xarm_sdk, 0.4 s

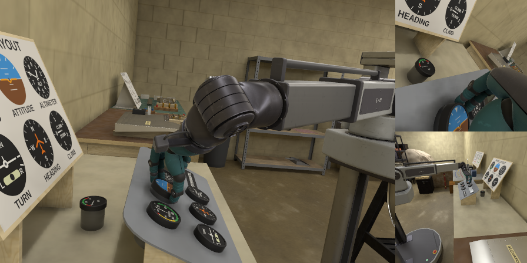R 783 67 156, -9 -22 -97, 11 -97 21, 53, tips 15 12 123, 24 80 123, 6 81 123, -8 28 65, -17 31 56. Base. Camera 1009 572 368, -48 -86 -18, -88 47 11
arm.set_servo_cartesian([782.8, 67.0, 156.2, 167.8, 6.3, 5.2])
arm.set_gripper_position(487)
arm.move_thumb(15.3, 12.0, 122.7)
arm.move_index(23.9, 79.9, 123.0)
arm.move_middle(6.2, 80.7, 123.1)
arm.move_ring(-8.1, 28.4, 65.0)
arm.move_little(-16.6, 31.0, 56.4)
base.move(0.0, 0.0, 0.0)

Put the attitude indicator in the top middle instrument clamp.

arm.set_servo_cartesian([782.5, 67.7, 158.2, 167.8, 6.2, 5.2])
arm.set_gripper_position(526)
arm.move_thumb(14.1, 9.8, 122.7)
arm.move_index(23.9, 83.0, 122.9)
arm.move_middle(6.3, 84.1, 123.2)
arm.move_ring(-8.2, 28.4, 64.9)
arm.move_little(-17.2, 31.0, 55.9)
base.move(0.0, -0.1, 0.0)
